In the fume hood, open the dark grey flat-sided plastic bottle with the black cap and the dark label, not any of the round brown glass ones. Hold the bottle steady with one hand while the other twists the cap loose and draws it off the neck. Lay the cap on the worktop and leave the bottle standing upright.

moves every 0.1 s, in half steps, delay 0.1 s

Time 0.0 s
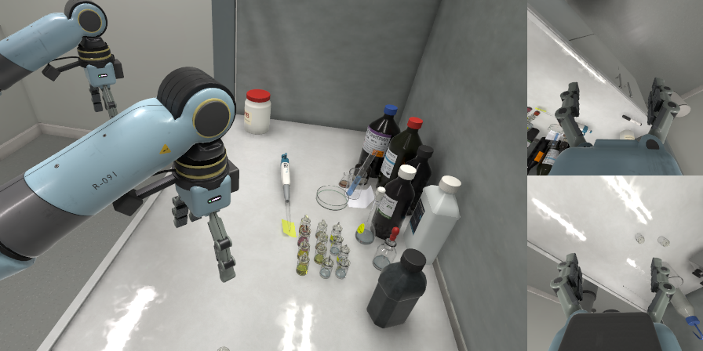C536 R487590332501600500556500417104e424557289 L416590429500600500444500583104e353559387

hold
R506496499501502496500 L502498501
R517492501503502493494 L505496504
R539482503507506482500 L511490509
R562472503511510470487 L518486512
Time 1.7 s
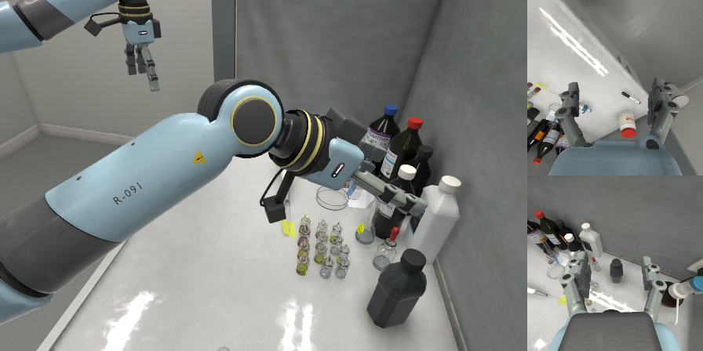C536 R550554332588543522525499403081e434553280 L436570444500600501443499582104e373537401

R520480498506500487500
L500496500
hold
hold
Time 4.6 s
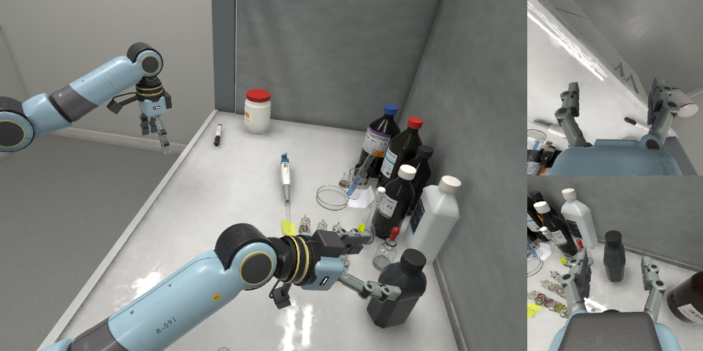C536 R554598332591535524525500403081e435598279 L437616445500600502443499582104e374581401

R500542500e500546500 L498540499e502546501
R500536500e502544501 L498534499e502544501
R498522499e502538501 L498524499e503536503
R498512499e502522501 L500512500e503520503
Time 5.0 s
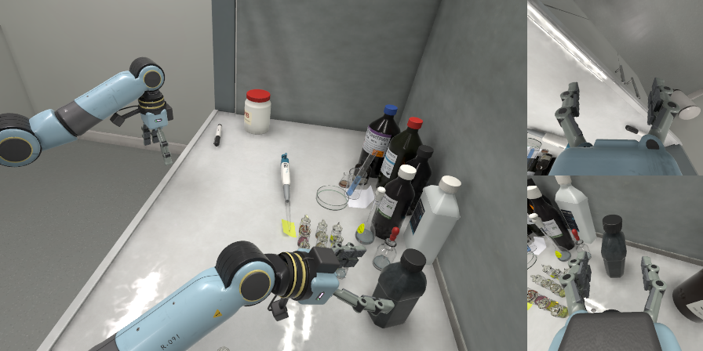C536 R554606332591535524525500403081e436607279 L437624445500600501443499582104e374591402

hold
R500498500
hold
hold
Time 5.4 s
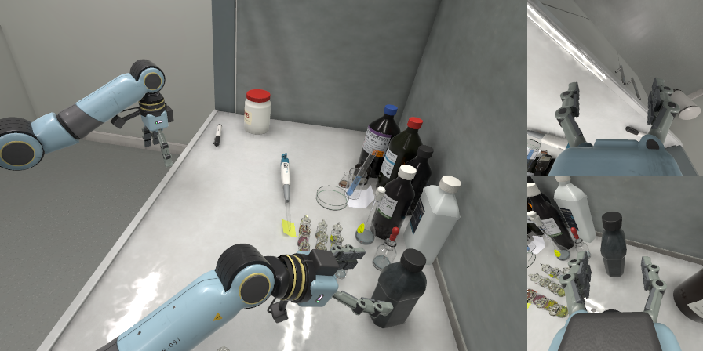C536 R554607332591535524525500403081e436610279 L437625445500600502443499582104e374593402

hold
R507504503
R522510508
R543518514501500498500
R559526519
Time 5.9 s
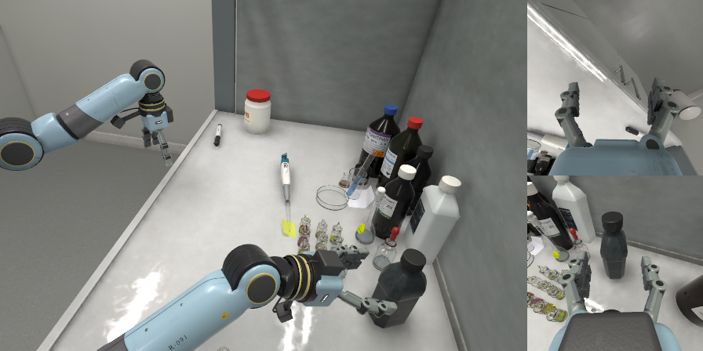C536 R557609333591534524525500403081e437608280 L437625445500600502443499582104e374593402

R562528519
R557524518
R548522513
R540518511
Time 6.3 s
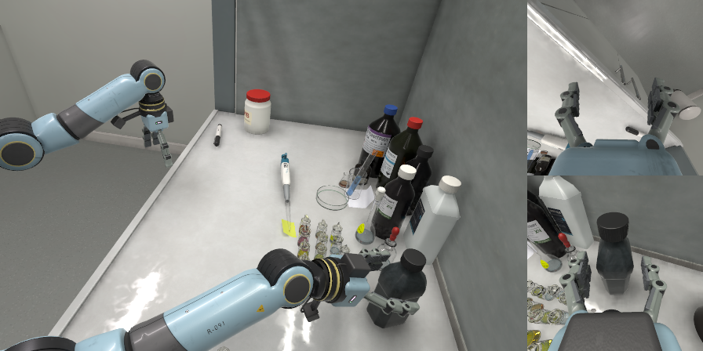C536 R569614337591534524525500403081e445599286 L437625445500600502443499582104e374593402

R528514507
R519506505
R509502502
hold
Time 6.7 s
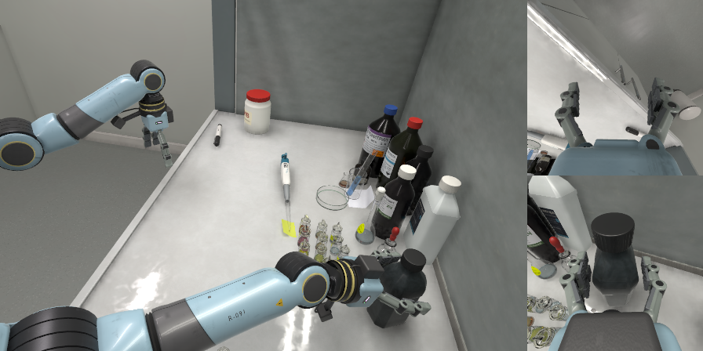C536 R575617338591534524525500403081e451590290 L437625445500600502443499582104e374593402

hold
R498500499500500500465
hold
hold
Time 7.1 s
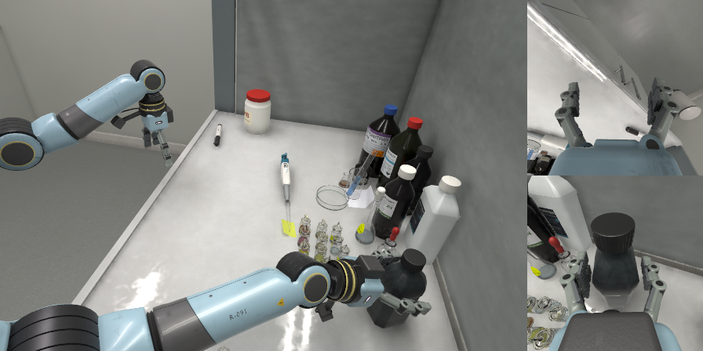C536 R575617339591534524525500403081e451590290 L437625445500600501443499582104e374593402

hold
hold
hold
hold
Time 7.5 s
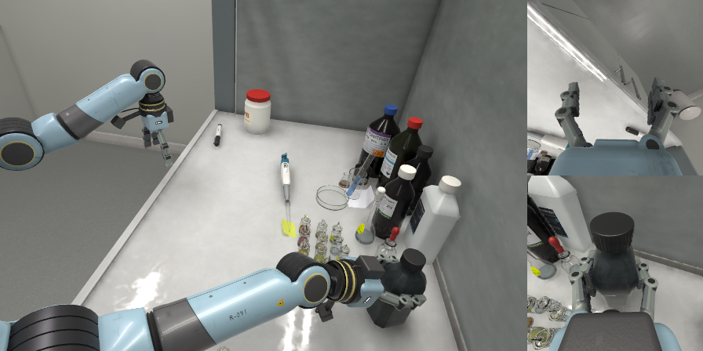C536 R575617338591534524525500403052e451590290 L437625445500600501443499582104e374593402

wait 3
R498496499
hold
hold
R496492499
R494486498
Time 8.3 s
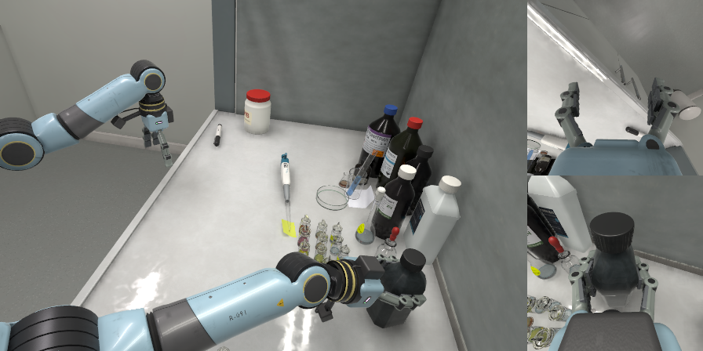C536 R575617338591534524525500403052e451590290 L437625445500600501443499582104e374593402

R489476494498500499500
R482468491
R470454489496496499500
R462444490496492499500 L500496500500504500500
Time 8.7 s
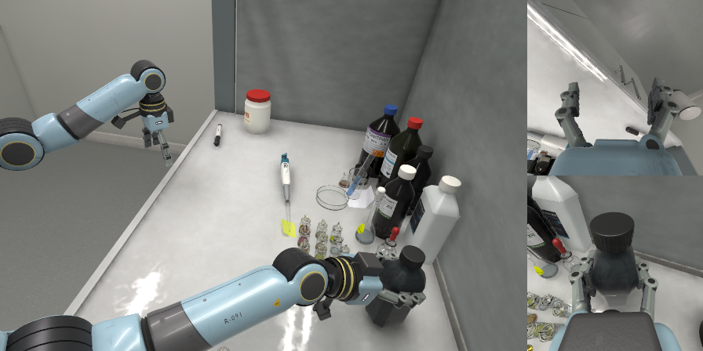C536 R573613337591534523525499403052e449594288 L437625445500600501443499582104e374593402

R447436499497486500500 L508490499503514497500
R436434510499478502500 L518482499502526494493
R422434527500468503500 L532472498503544493500
R414438544502462504500 L544462497505560491487
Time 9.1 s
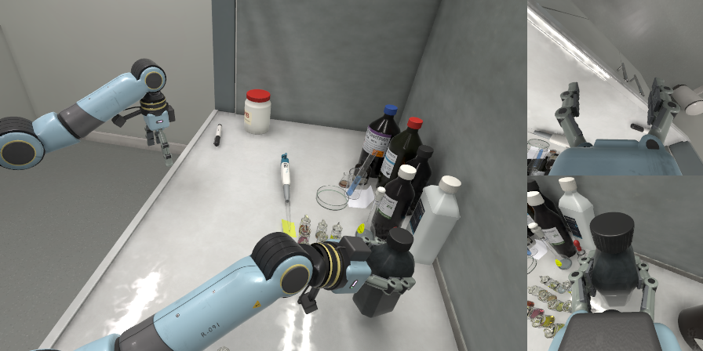C536 R563602337588536531534497406052e445601282 L439623445502600502451499587104e375592402

R408446560502458504500 L555450493508576491500
R405452570500454503500 L559442491508586491494
R405466577500454503500 L557436487508592493500
R405474583500454500500 L554432484507594495493
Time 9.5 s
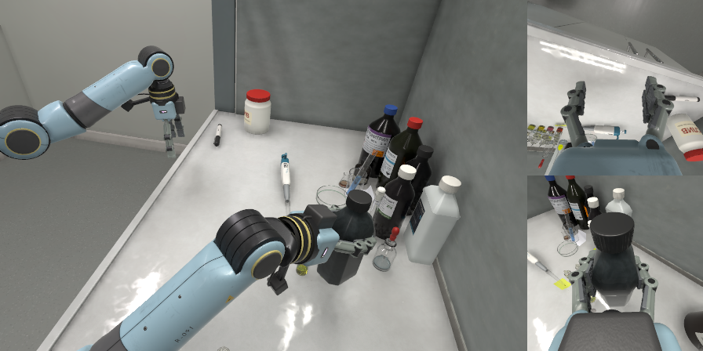C536 R544591348575538554559499419052e441605279 L450614444509600503500497600085e381584402

R407486587500454500500 L549430480507596495500
R407496587500452500500 L546428478508596496493
R410506587498454499500 L540428476509594495500
R410514587500456497500 L535428472509594495494
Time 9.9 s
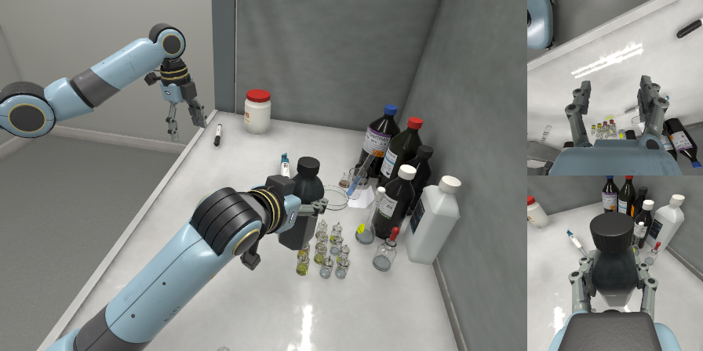C536 R528588363557539572579499439052e437607284 L459602440513599501556492582076e388571402

R412520588501456498500 L532432467507594495500
R412524588502456501500 L529436464507596495496
R413528586502458501500 L525440459507596495500
R411530585504460501500 L522448453508594496500
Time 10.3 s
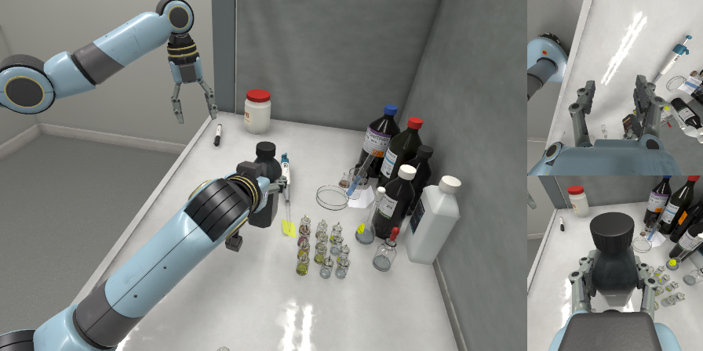C536 R510592381533539586594497466052e432607293 L467587434515599497595487528065e393557401

R411532582504460501500 L517456447508594499500
R412534581504462501500 L513468442510594500500
R416534576504464501500 L509480441512588504500
R420532571503466500500 L504494444513580506500
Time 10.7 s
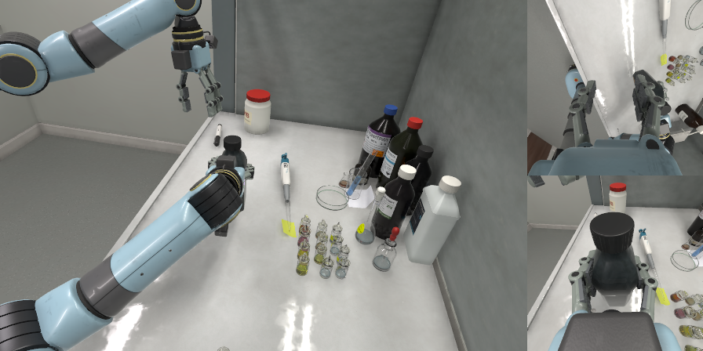C536 R490600400504536593600498496052e427606302 L472577423511599493587487453063e396547397

R430526562503472500500 L502506453512566507500
R443520549501478498500 L500516464511550506500
R458514533500484500500 L499518476509530505500
R472508522500488500500 L498518486505514504500
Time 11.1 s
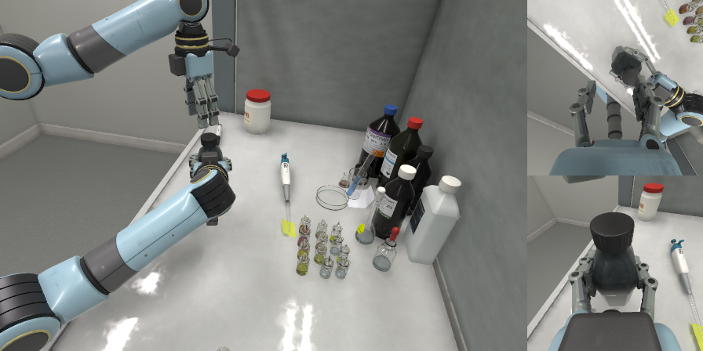C536 R477606413486534593599497516052e424603310 L473578413504600498556496417063e399547390

R487502510 L499514494
L498510499500500500500
hold
hold
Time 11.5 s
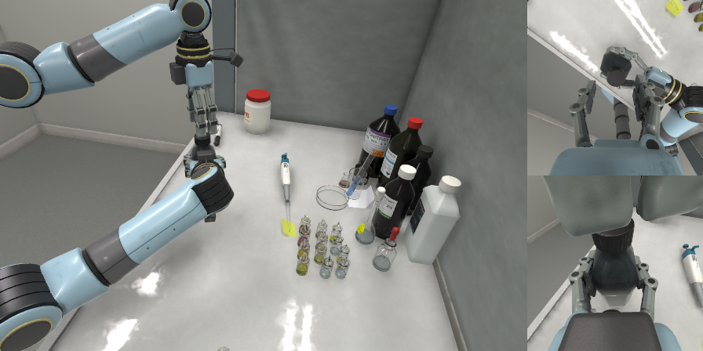C536 R473608416481535592598497522052e424601312 L473581412503600500550499414063e399550388

L500498500
hold
hold
hold
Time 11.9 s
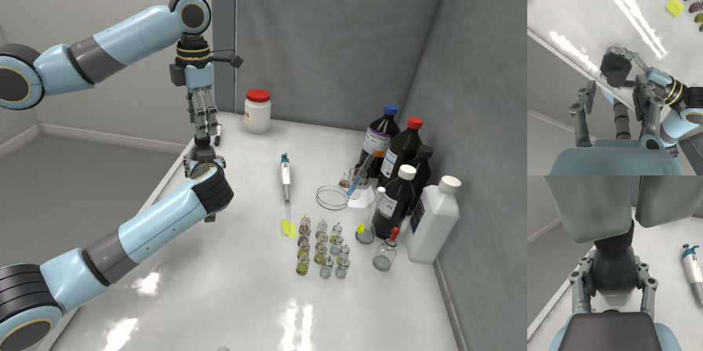C536 R473608416481535592598497521052e424601312 L473581411503600500550499414063e399550388

hold
L497496497
hold
hold
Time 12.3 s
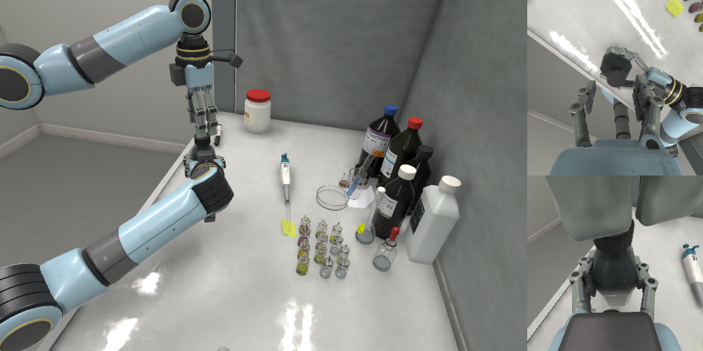C536 R473608416481535592598497521052e424601312 L473581412503600500550499414063e399550388

hold
L498506499500500500497
L500512500500500500492
L503524500
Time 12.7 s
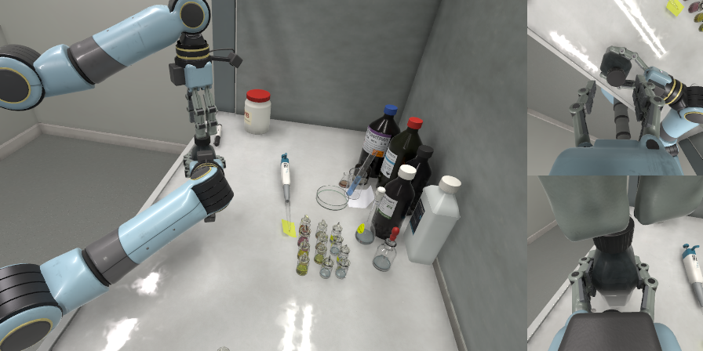C536 R473608416481535592598497521052e424601312 L472581411503600500550499414063e399550388

L506530499500500500496
L504528498
L503518500
hold
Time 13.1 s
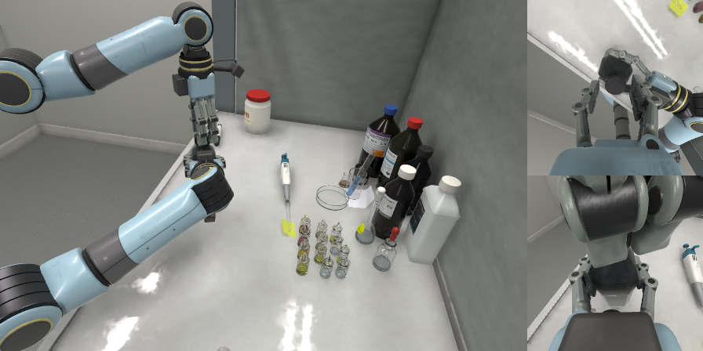C536 R473608416481535592598497521052e424601312 L474587411503600500550499414053e399552388

hold
L498498499
L498498499500500500472
hold
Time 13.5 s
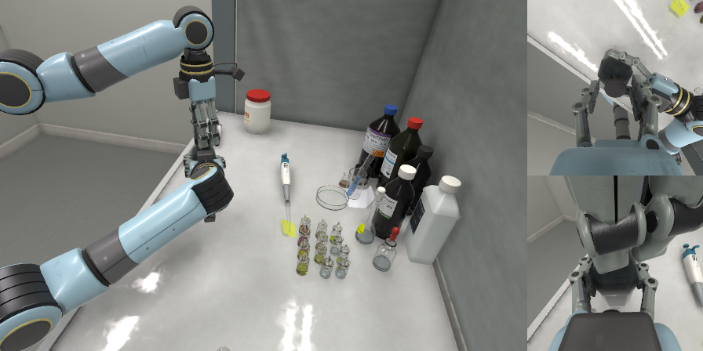C536 R473608416481535592598497521052e424601312 L474588412503600500550499414053e399552388

L498498499
hold
hold
R498496499
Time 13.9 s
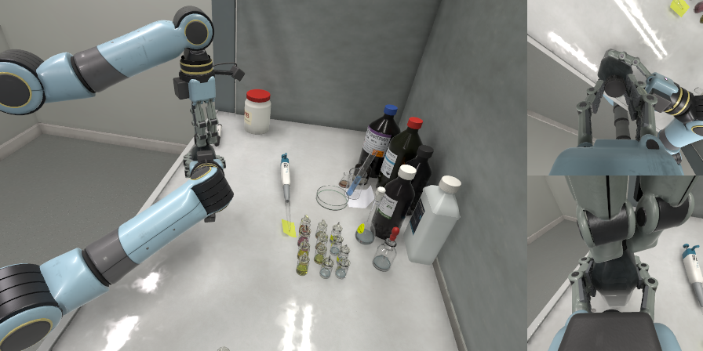C536 R473608416481535592598497521052e424601312 L474588412503600500550499414035e399552388

L498498499500494500500
L498498499500480500500
L498498499500460500500
L500500500498436499500
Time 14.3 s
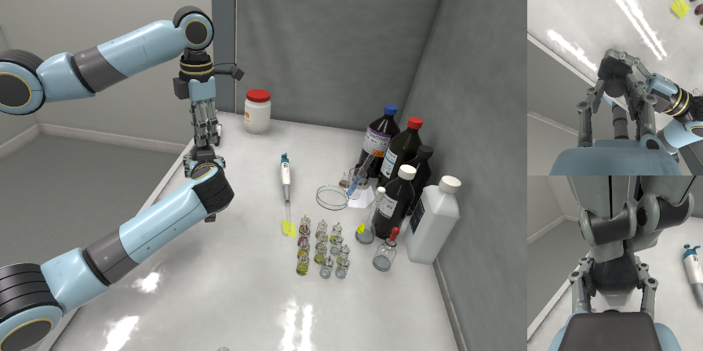C536 R473608416479535592597497523052e425601312 L474588412503600500554499416034e399552388

L498498499497416500500
L498498499497398500500
L498498499497388500500
R498498499501502498500 L498500499497386500500
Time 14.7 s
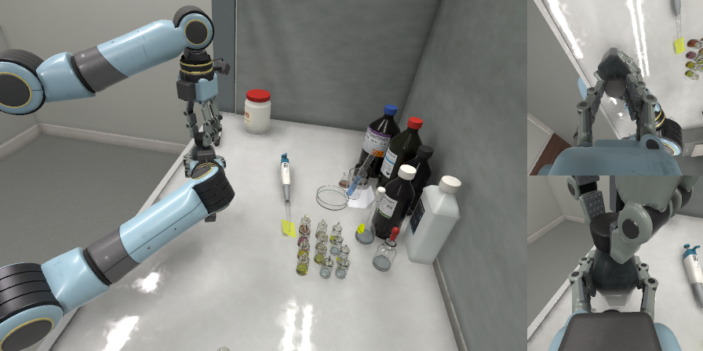C536 R473608416480535592598498522052e425601312 L474588412503600500590498457034e399552388

L498498499497388500500
L498498499497388500500
L498498499497386500500
L500498500496386499500
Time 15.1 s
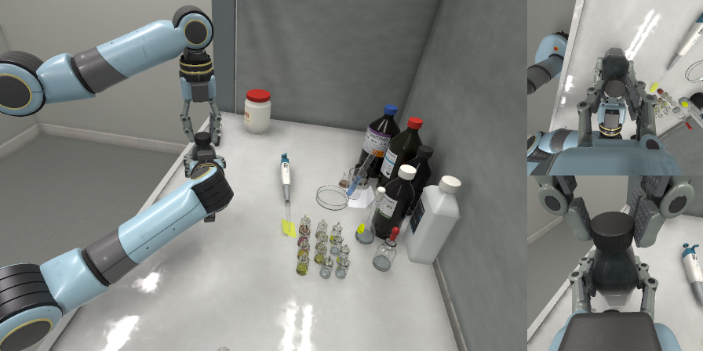C536 R473608416481535592598498521052e424601312 L474588412503600501593497535034e399553388

L501498498496386499500
L500498500497386500500
L500498500497386500500
L500498500496386499500
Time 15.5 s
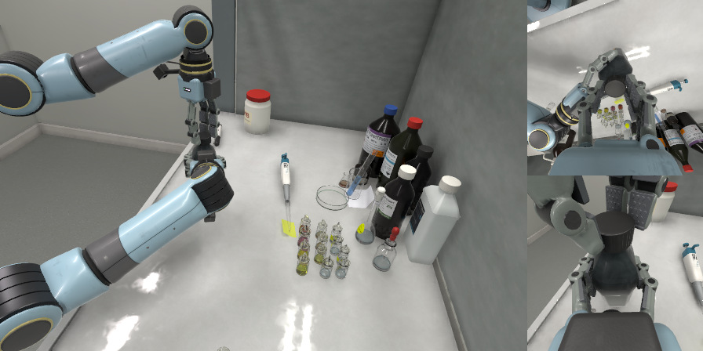C536 R473608416481535592598498521052e424601312 L474588411503600501538498592034e399553387

L500498500496386499500
L500498500496386499500
L500498500497388500500
L500498500497388500500
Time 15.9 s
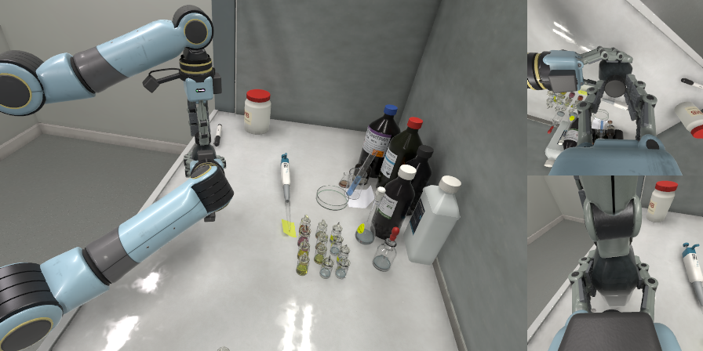C536 R473608416481535592598498521052e424601312 L474588411503600500459501591034e399553387

L500498500496386499500
R497496497 L500498500497386497500
L499498502497386500500
L500498503497386500500
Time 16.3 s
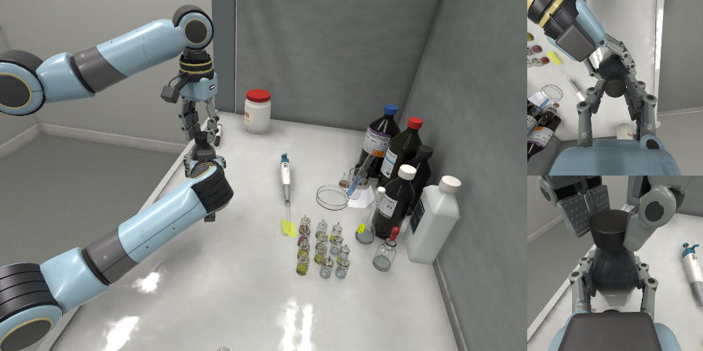C536 R473608416481535592598497521052e424601312 L474588411503600500410502543034e399553387

L500498503498386499500
L499500502498386499500
L499500502498386499500
L500498500497386500500
